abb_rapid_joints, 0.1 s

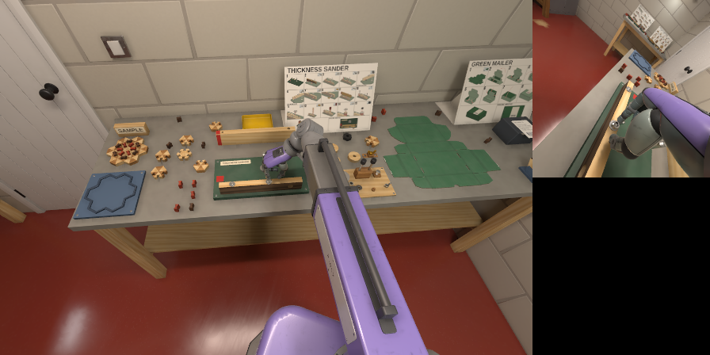R joints -25 85 142 37 -85 -92, 559 356 104, 1 0 -100, -40 92 -1, 9, tips 15 27 122, 16 66 123, 7 37 86, -9 32 78, -18 32 70. Torso joints 697. Base. Camera 26 197 829, 57 20 -80, 33 -94 0
MoveAbsJ [-24.7,85.3,142.1,36.7,-84.9,-92.1], vmax, fine, tool0;
g_MoveTo 9.1;
Set_thumb [14.8,27.1,122.0];
Set_index [15.5,65.7,122.5];
Set_middle [6.7,36.7,86.4];
Set_ring [-8.7,31.6,78.2];
Set_little [-18.5,32.0,70.2];
Set_torso [697.2];
Set_base [0.0,0.0,0.0];

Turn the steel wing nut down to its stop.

MoveAbsJ [-27.5,85.3,211.5,33.2,-101.4,-114.3], vmax, fine, tool0;
g_MoveTo 9.8;
Set_thumb [14.8,26.7,121.8];
Set_index [14.6,67.8,122.5];
Set_ring [-8.5,31.4,77.7];
Set_little [-18.2,32.1,70.5];
Set_base [0.2,-0.1,0.0];
